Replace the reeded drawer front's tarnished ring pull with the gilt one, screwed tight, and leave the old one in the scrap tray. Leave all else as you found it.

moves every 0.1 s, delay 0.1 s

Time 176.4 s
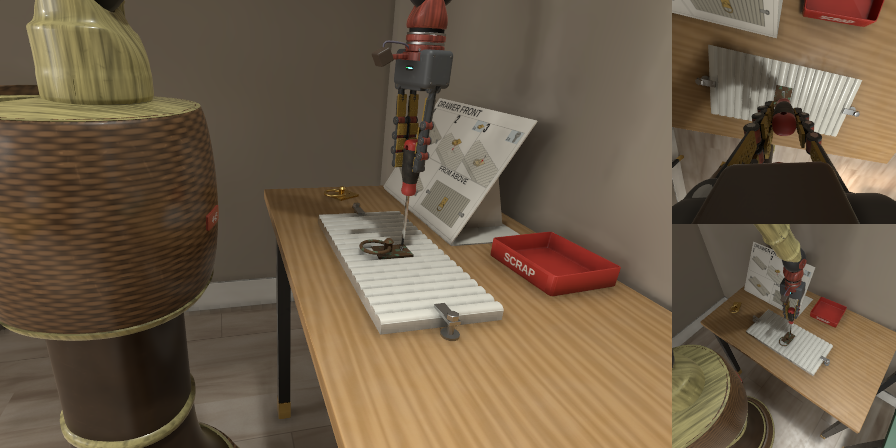C522 R534538435500600500537500407031e467388430

R498498500500557500500
R499498500500557500500
R498498500500557500500
R499498500500557500500
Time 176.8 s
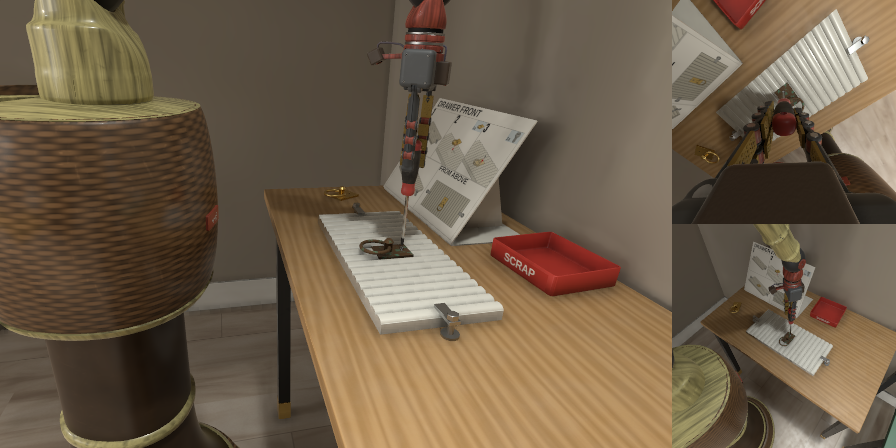C522 R533538436500600500454500411031e467388430

R499498500499557500500
R499498500499557500500
R499498500500557499500
R499498499500557499500
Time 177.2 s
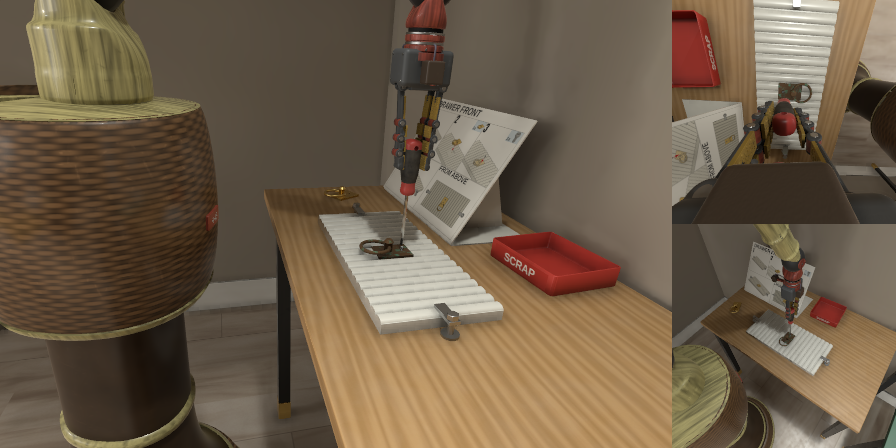C522 R533538436500600500403500477031e467388430

R500498499500557500500
R500498499500557500500
R500498499499557500500
R500498499499557500500
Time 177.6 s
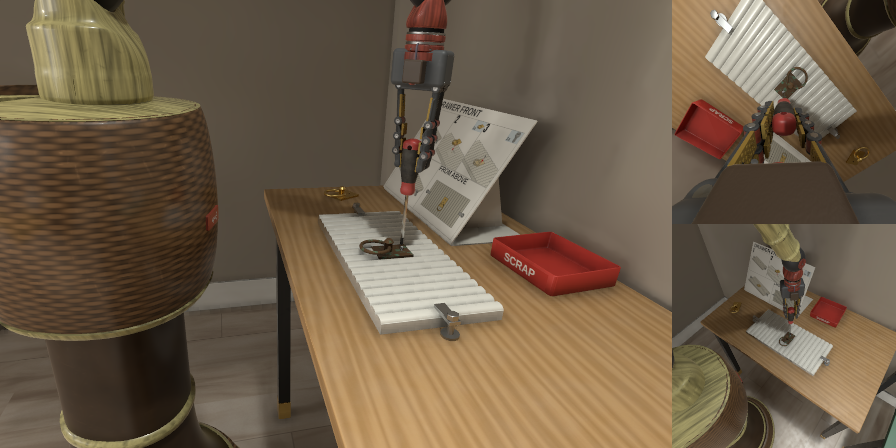C522 R534538436500600500426500567031e467388430

R500499499500553499500
R499503499500533499500
R498506499500508500500
R498504499500478500500
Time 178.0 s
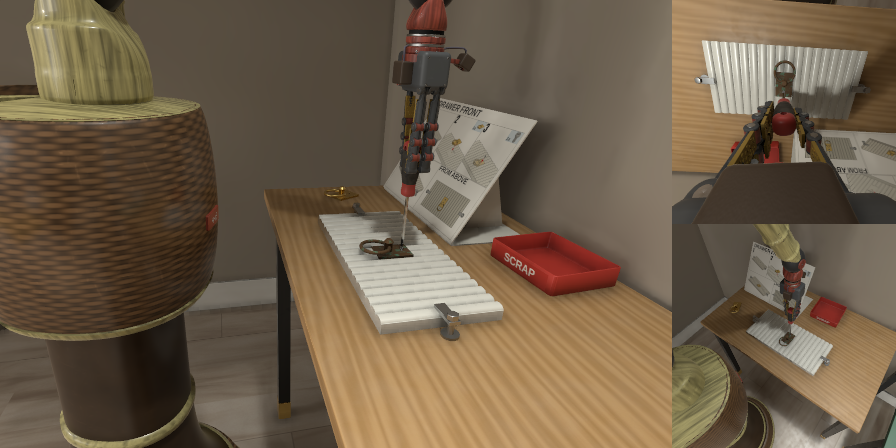C522 R534539436500600500467500595031e467388430

R498501500500454500500
R497500499501443500500
R497500499501441500500
R497500499500441500500
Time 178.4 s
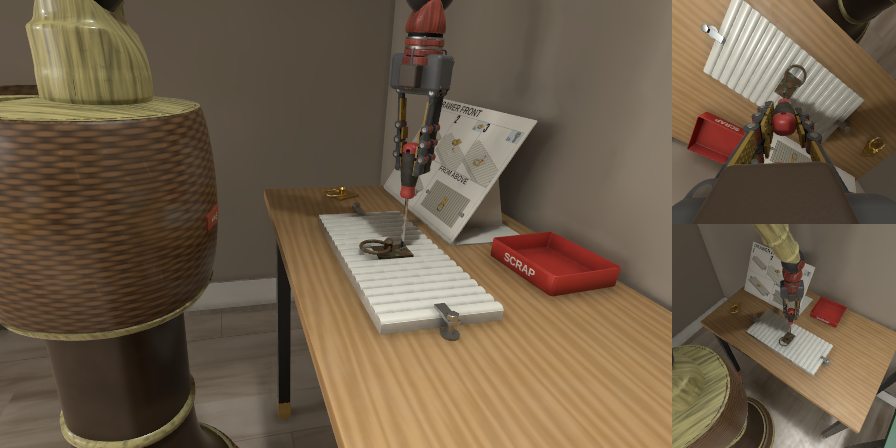C522 R534540436500600500416501554031e468389430

R497500499500441501500
R498500498500441501500
R498500497501441501500
R497500497501441500500
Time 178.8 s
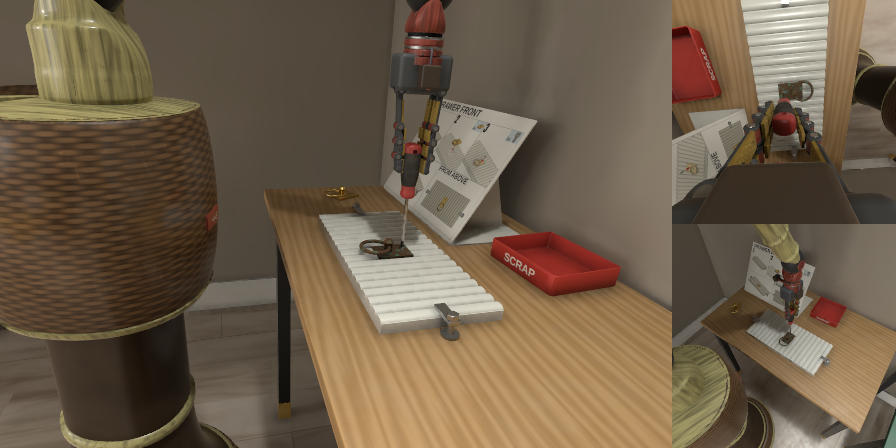C522 R533540436500600500405500470031e468389430

R497500498500441500500
R498500498500441500500
R499500498500441500500
R499500498500441500500
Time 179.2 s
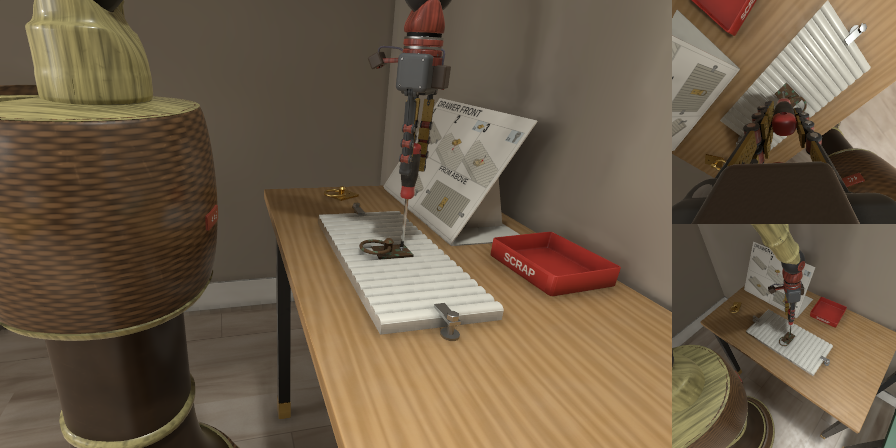C522 R533540436500600500462500407031e467389430

R500500498500441500500
R500500498500441500500
R500500498500441500500
R500500499500441499500
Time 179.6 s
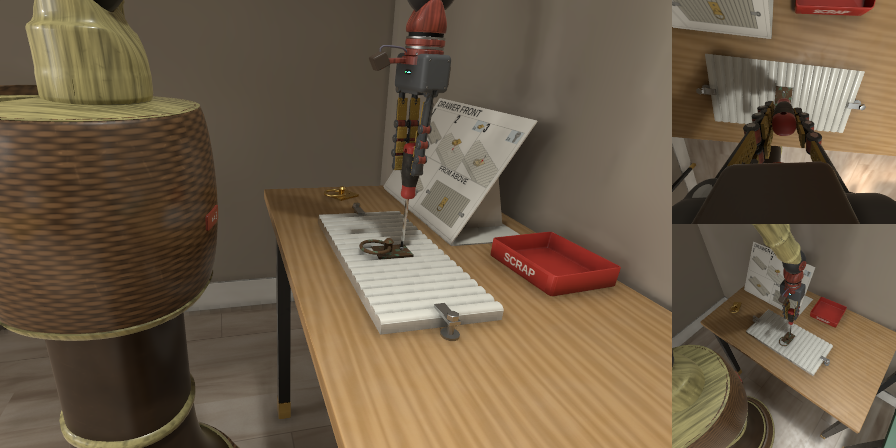C522 R533540435500600500547500412031e468389429

R500500499500441499500
R500500500500441500500
R500500500500441500500
R500500500500440500500
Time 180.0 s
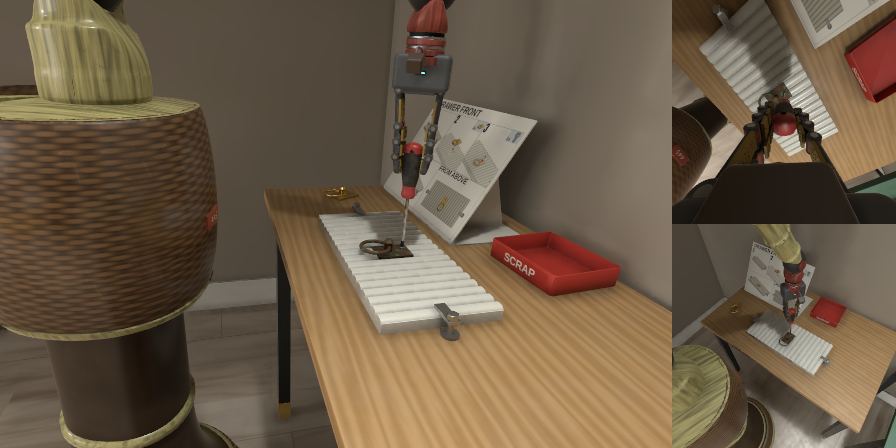C522 R534539435500600499598500480031e468389430

R499500500501440499500
R499500500501441500500
R499500500501441500500
R499500500501441500500
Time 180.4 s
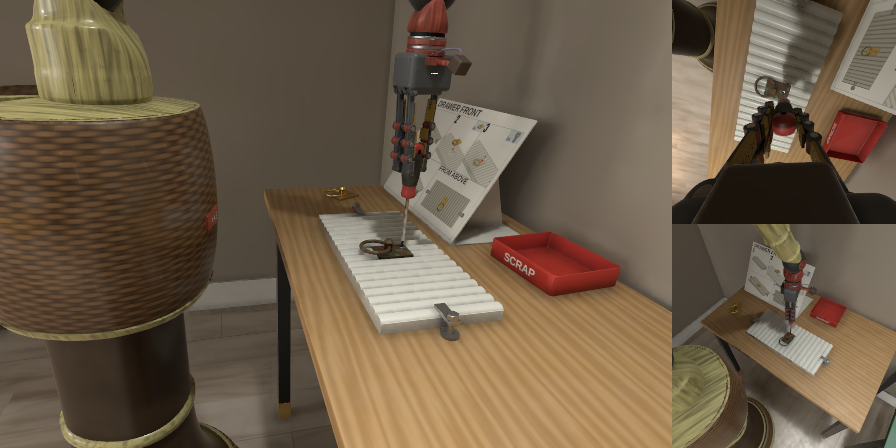C522 R534539436500600499578501563031e468389430

R498500500501445500500
R498500500501465500500
hold
hold
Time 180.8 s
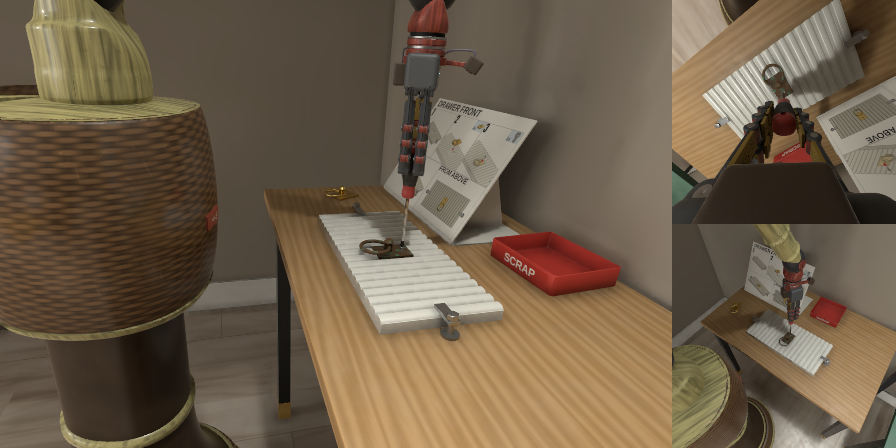C522 R534539436500600499525501597031e468389430

hold
R498496499
R498492499501504500500
R499492499500524500500
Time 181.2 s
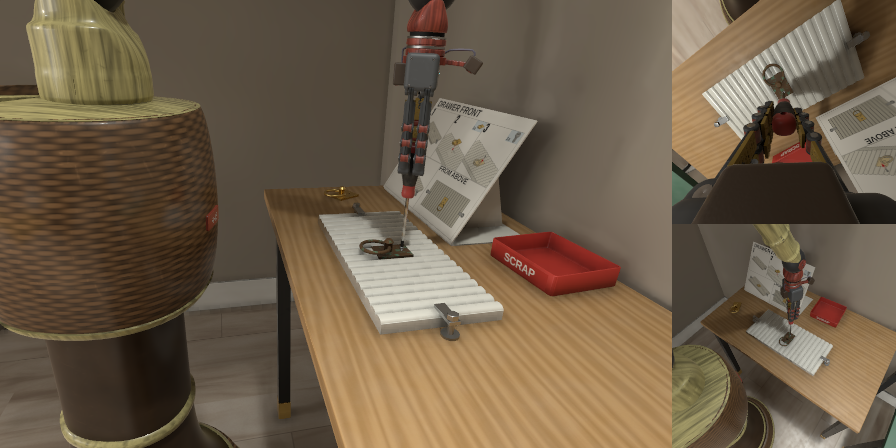C522 R534539436500600500527500596031e467389430

R499495498500546500500
R499498498500555500500
R499498498500557500500
R499498498499557500500
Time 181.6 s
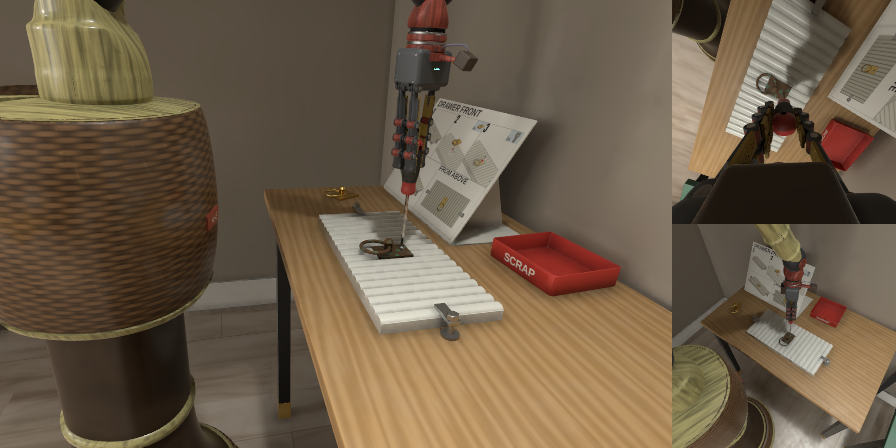C522 R534538436500600500580500560031e467388430

R498498498499557500500
R498498499499557500500
R498498499500557499500
R498498498500557499500
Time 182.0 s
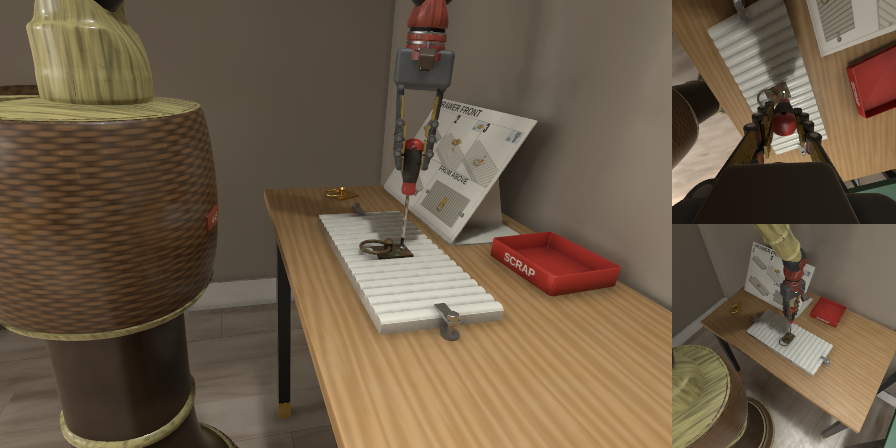C522 R534538436500600499598500478031e467388430

R498498498500557500500
R498498499500557500500
R498498500500557500500
R498498500500557500500
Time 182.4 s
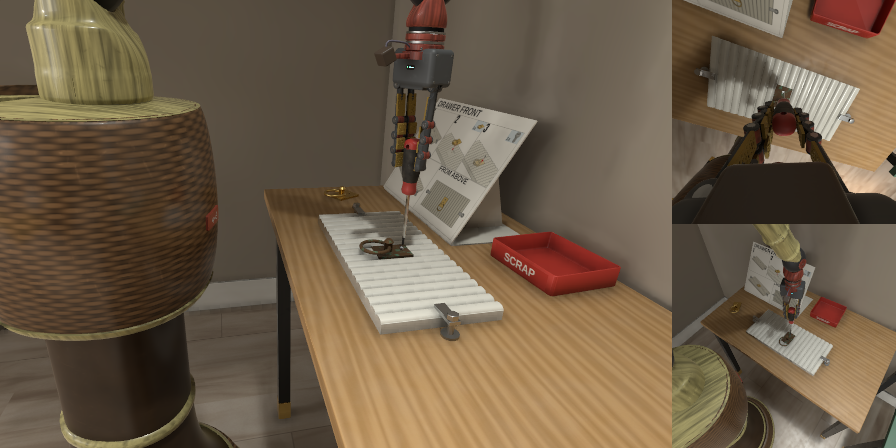C522 R534538435500600500547500412031e466388429

R498499500500557500500
R498499500500557500500
R498498500500557500500
R499498500500557500500
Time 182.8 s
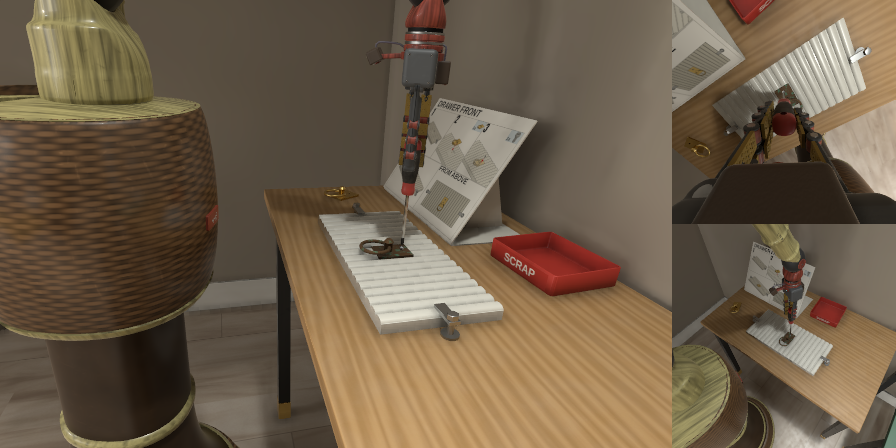C522 R533538436500600500464500407031e466388430

R499498500500557500500
R499498500500557500500
R499498500499557500500
R499498499499557500500
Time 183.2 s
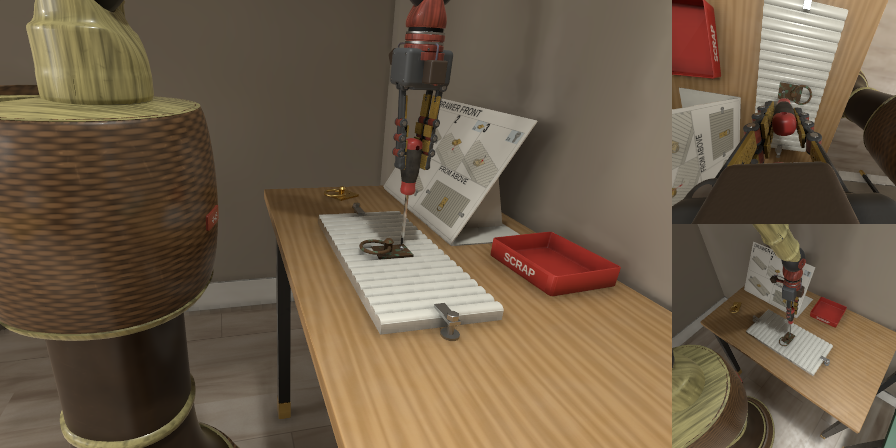C522 R533538436500600500406500466031e466388430

R499499499500553499500
R499503499500533499500
R499506499500508500500
R499504499500478500500
